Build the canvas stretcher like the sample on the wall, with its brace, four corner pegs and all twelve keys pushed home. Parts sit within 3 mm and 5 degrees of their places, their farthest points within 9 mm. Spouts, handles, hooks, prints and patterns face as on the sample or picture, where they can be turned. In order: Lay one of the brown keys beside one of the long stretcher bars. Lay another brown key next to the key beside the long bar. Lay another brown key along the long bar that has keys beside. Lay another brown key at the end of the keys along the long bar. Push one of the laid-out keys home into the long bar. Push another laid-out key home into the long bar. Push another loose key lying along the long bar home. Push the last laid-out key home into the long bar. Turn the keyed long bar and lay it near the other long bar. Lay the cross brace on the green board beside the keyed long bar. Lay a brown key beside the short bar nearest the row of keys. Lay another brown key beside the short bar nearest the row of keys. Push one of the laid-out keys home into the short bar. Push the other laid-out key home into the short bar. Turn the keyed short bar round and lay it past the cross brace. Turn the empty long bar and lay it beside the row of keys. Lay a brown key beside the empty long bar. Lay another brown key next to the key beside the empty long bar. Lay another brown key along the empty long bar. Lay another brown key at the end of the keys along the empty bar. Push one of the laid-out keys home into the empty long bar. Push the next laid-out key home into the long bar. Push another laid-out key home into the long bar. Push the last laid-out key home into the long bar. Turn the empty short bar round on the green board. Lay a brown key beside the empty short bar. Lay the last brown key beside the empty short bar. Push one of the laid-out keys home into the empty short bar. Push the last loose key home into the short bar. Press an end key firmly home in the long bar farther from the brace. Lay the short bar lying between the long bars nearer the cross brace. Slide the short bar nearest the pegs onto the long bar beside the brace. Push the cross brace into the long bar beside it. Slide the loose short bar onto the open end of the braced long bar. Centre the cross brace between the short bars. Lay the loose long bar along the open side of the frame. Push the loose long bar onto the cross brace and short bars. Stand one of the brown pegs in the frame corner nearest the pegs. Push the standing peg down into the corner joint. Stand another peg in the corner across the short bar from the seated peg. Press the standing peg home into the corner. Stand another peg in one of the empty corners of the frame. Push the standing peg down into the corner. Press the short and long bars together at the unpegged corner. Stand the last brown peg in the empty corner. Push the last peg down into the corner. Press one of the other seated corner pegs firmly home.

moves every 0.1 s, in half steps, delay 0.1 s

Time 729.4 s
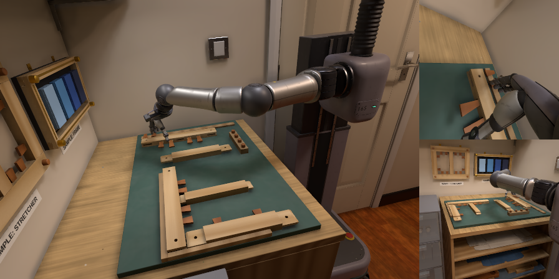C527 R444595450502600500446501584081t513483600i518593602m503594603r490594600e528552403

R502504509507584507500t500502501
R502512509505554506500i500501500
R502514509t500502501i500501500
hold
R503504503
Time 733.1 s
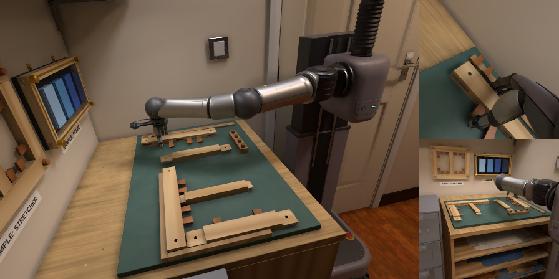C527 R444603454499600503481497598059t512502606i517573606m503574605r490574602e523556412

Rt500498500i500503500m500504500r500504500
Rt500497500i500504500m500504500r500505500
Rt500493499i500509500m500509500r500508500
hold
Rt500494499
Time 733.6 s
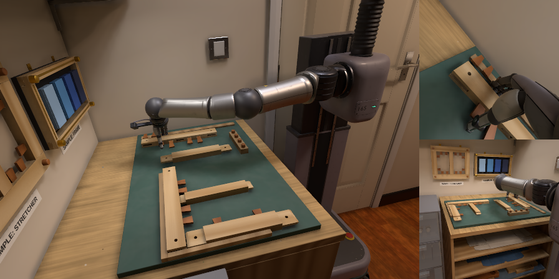C527 R444603454499600503481497598074t512495605i518582606m503582606r489582603e523556411

Rt500498500
Rt500501501
R504498499t501495498i500508497m500509498r500509498
R507498496t501494497
R509498495503500500500i500507497r500507498
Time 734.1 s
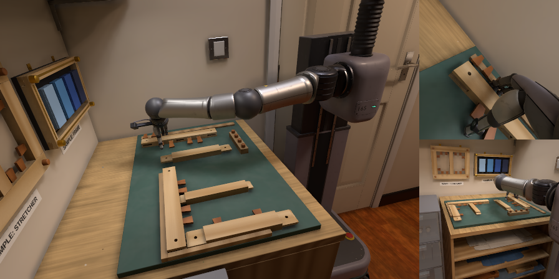C527 R444603454499600503481497598081t513491603i518588604m503589605r489589602e523556411

R510498493
R512500492
R512500492
R522498494
R537498496e522506461
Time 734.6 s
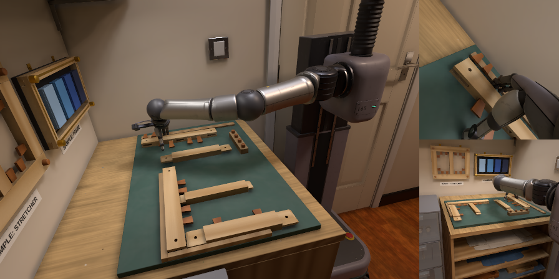C527 R446604452499600504481496598081t513486601i518593602m503593604r489593600e525556409

R547498498e528506453
R549496504e528506456
R541496506t500506503i500491503m500491502r500492502
Rt500510503i500488503m500487501r500488502
Rm500489501
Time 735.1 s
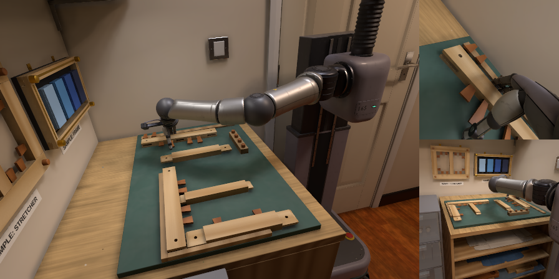C527 R454603453499600504481496598081t513491603i518586604m503586605r489587602e530557400

R504500502t500508501i500497501m500488500r500487500
R501498504t499498500i500497501m500500501r500494500
R501496507497500500500t499506501i500492501m500499500r500498500
R501494510493500498500t500518502i500486501m500497500r500496500
R501494513492500500500t501526502i499485501m500494500r500495500
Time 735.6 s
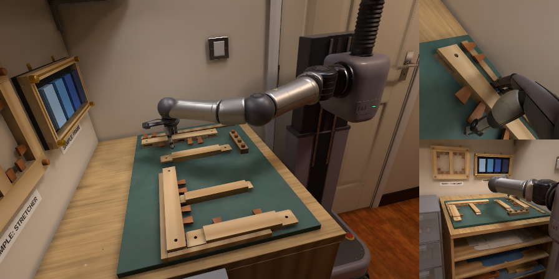C527 R454603453500600503481497598072t513495604i518578606m503580605r489579602e530557400

R499494511493500498500i499487501
R501496507494500500500t501523499i500480497m500489499r500495500
Rt500522499i500479497
R503496500t500523499m500492499r501495500
Rt500525499i500483498m500495499r500496500
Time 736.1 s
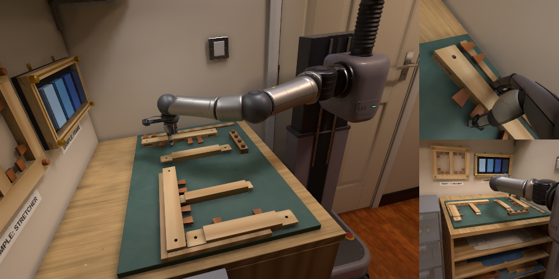C527 R454603455500600499481501598058t513502606i518572606m503573605r489573602e529555402

Rt500526499r500496500
hold
Ri499484498m500495500
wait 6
Rt500513501i500492500m500498500r500498500
R503498497t499500500i500499500m500499500r500499500
Rt500499500i500502500m500502500r500502500
Rt500498500i500503500m500503500r500503500
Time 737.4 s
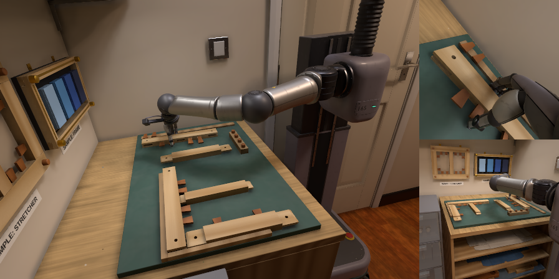C527 R454603455500600499481501598060t513500606i517572606m503573605r489573602e529555402

Rt500498500i500504500m500504500r500505500
Rt500494499i500509500m500509500r500509500
R501498499i500509500m500509500r500509500
Rt500497500
Rt500501500
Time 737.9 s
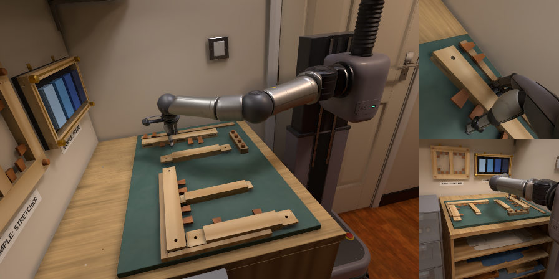C527 R454603454500600499481501598077t512494605i517584606m503583605r489584602e529555402

Rt500501500
Rt500496499i500506499m500506500r500506500
R506498497503500500500t500491497i500509497m500509498r500509498
R509500495t500492497i500507497
R510500491506498500500
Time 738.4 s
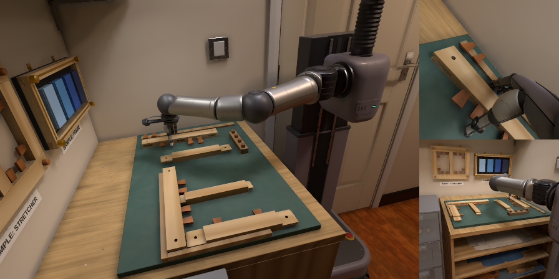C527 R454603454500600499481501598081t512491604i517589604m503590605r489590602e529555401

R510502491
R510502491506500500500
R516502494504500502500
R530500497
R550498501
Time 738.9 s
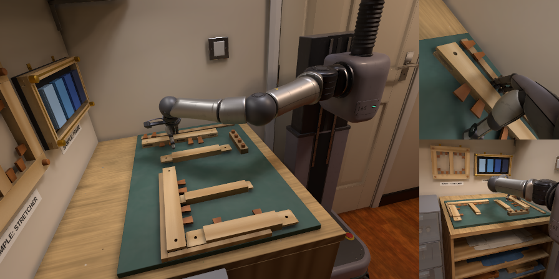C527 R456603453500600502481498598081t512486601i518593602m503594603r489594600e531556399

R569496505
R582496507
R576496509
R563494510t500503502i500495503m500495502r501496502
R541496509t500512503i500487503m500488502r501488502
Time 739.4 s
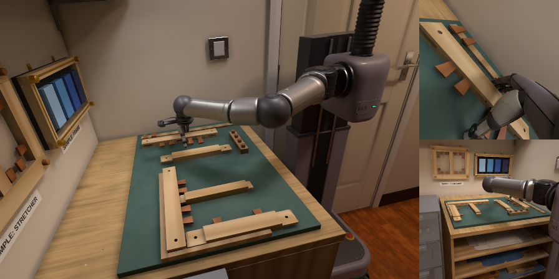C527 R469603454499600503480497598081t512486601i518593602m503593603r489594600e540554389

R521500505t500513503m500488502r500488502
R508502503i500504499m500488501r500489500
Rt500494499i500498501m500501500
R503500506t500499500i500493501m501500500r500499500
R501498510t500512502i500484502m500498500r500497500
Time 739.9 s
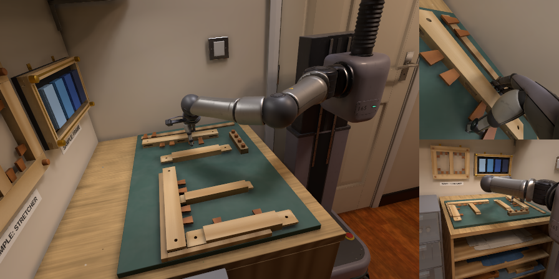C527 R473603455499600503480497598078t512493604i518585605m503582606r490579602e541554388

R499496511t501526502i500482501m500492500r500495500
R499496511t501528502i500482499m500489499
R500496508t501524501i499482498m500490499r500495500
Rt501523499i499480497r500495500
Ri499482498r500495500
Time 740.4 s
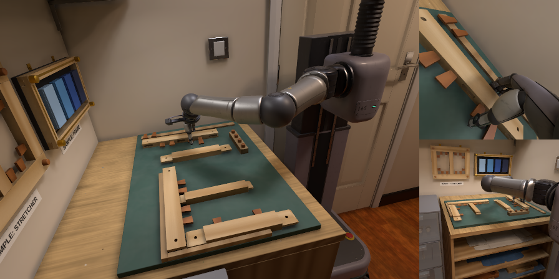C527 R472603457499600503481497598059t512503606i518573606m503574605r490574602e539553389

Rt501525499
Rr500496500
Ri500483498
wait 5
Rt500525499
hold
Rt500519500i500487499m500497500r500497500
R503498497t500506501i500496500m500499500r500499500
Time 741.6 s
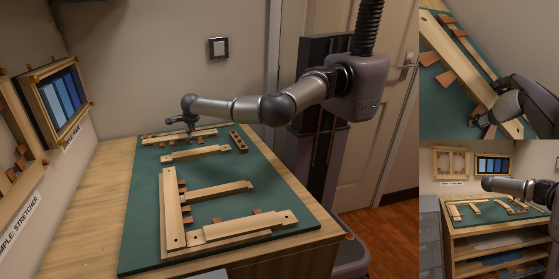C527 R472603457499600503481497598059t512502606i518573606m503573605r489573602e539553389

Rt500499500i500501500m500501500r500501500
R503498497t500498500i500502500m500502500r500502500
R503498497t500498500i500503500m500504500r500504500
Rt500497499i500504500m500505500r500505500
hold
Ri500507500m500507500r500508500
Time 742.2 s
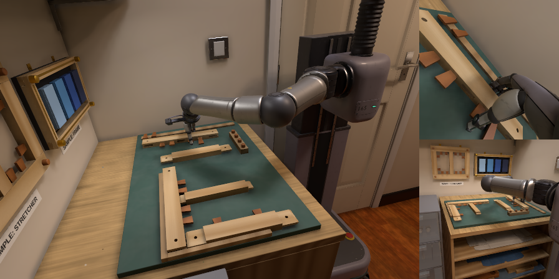C527 R472603457499600503481497598067t513498605i518577606m503578605r489578602e540553389

Rt500498500i500506500
Ri500505500
Rt500499500
Rt500493497i500508497m500509498r500508499
R506500497503502500500t500491496m500509498r500509498
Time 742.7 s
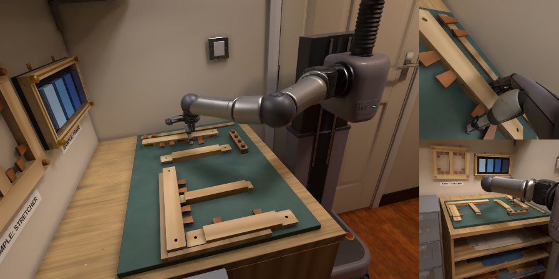C527 R473603457499600503481497598077t513495605i518585605m503585605r489585602e540553389

R509500495i500507497
R510500493503504500500t500495498
R510500493e506510495
R510500493501504501500
R520500495
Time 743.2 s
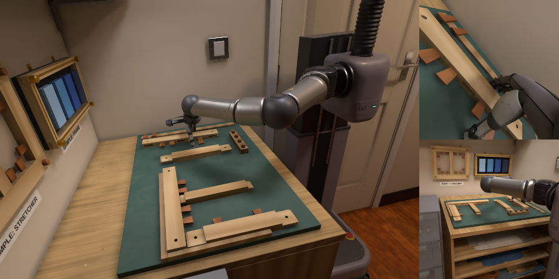C527 R474603456500600504482496598081t513486601i518593602m503593603r489594600e541554388

R536498495
R547498498
R551496503
R539496505t500507503i500491503m500492502r500492502
R524498505t500511503i500487503m500489502r500489502
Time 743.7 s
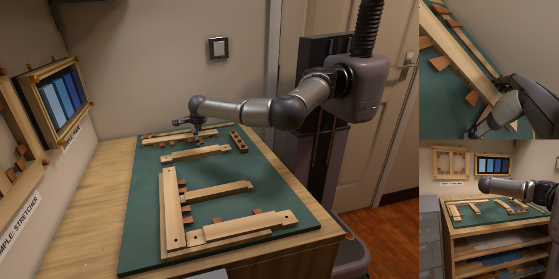C527 R481603455499600505483495598081t513486601i518593602m503593603r489593600e546554383

Rm500490502
Rt500507501i500497501m500488500r500487500
R503498503499500499500t500497499i500497501m501500500r500494500
R501498507496500498500t500506501i499492501m500499500r500498500
R501496513493500498500t500518502i499486501m500497500r500496501
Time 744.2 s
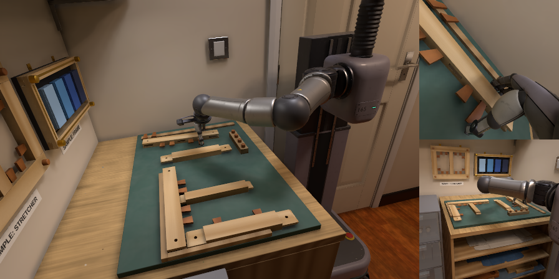C527 R483603456499600505483495598076t513493603i518582605m503580605r489579602e546553383

R501496513493500498500t500526502i499484501m500494500r500495500
R501496513493500498500t501522502i500487501
Rt501527500i500481498m500489499r500496500
R501500504497500500500t501527499i500481497r500496500
Rm500492499r500495500
